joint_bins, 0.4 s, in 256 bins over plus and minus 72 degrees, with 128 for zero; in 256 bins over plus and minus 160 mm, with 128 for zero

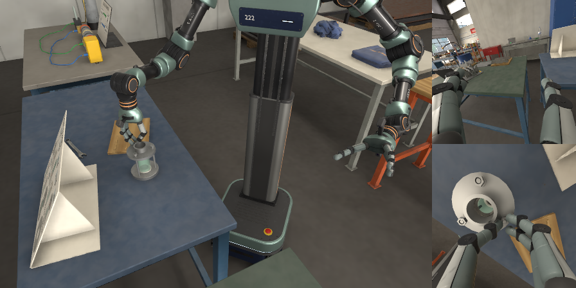R joints 12 25 84 25 -96 81, 478 -396 128, 1 0 -100, 12 -99 0, 4, tips 0 -10 147, 12 12 148, -12 10 146. L joints -31 47 95 3 30 110, 467 382 247, 91 -40 -7, -41 -87 -28, 126, tips 0 75 145, 12 -74 147, -12 -74 147. Torso joints 933. Base. Camera 1235 228 808, -75 -29 -60, -36 93 0

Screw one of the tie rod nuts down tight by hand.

128 129 130 129 126 76 7 128 123 129 128 133 129 128 128 128 128 128 128 129 128 127 255 128 128 128 128 128 128 128 128 128 128 128 128 128
